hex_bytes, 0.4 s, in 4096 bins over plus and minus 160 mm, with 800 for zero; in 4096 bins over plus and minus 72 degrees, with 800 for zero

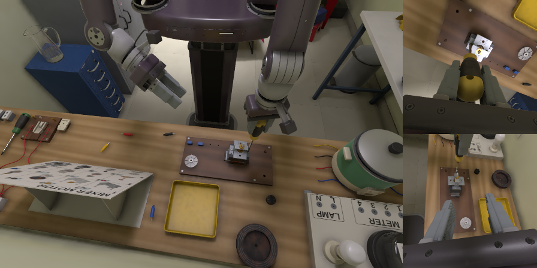R -79 414 355, 70 62 -35, -12 -38 -92, 50. L 144 497 304, -1 100 -1, -99 -1 -11, 33. Base. Camera 738, -3 87 50, 100 4 0

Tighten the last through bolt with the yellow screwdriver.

80080080080080080076E7EF8097B8804803463FFC800800800
